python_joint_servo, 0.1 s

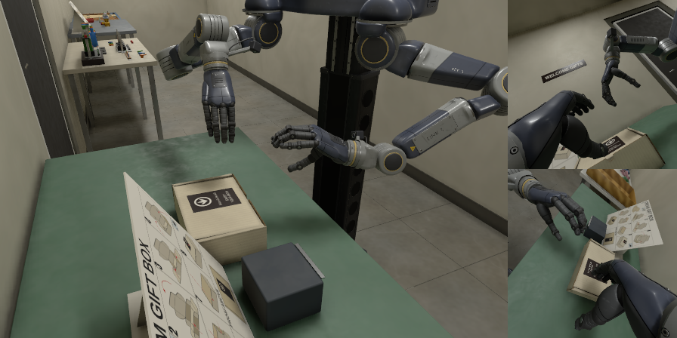R joints 22 76 -68 103 72 -89 18, 417 6 986, -9 -14 -99, 54 82 -17, 88, tips 15 -5 125, 21 98 126, 4 98 126, -13 99 122, -27 98 106. L joints 105 72 -139 116 31 43 19, 374 169 952, 63 -64 -44, -38 25 -89, 73, tips 15 -2 125, 21 -90 126, 4 -90 126, -13 -91 122, -27 -91 109. Torso joints 542. Base. Camera 946 689 1328, -59 -65 -48, -73 68 -2
right.servo_j([0.385, 1.330, -1.182, 1.803, 1.252, -1.547, 0.310])
right.gripper.move(0.088)
right.move_thumb(0.015, -0.005, 0.125)
right.move_index(0.021, 0.098, 0.126)
right.move_middle(0.004, 0.098, 0.126)
right.move_ring(-0.013, 0.099, 0.122)
right.move_little(-0.027, 0.098, 0.106)
left.servo_j([1.838, 1.262, -2.422, 2.017, 0.534, 0.750, 0.340])
left.gripper.move(0.073)
left.move_thumb(0.015, -0.002, 0.125)
left.move_index(0.021, -0.090, 0.126)
left.move_middle(0.004, -0.090, 0.126)
left.move_ring(-0.013, -0.091, 0.122)
left.move_little(-0.027, -0.091, 0.109)
torso.move(0.542)
base.move(0.000, 0.000, 0.000)

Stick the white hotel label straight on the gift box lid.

finish()
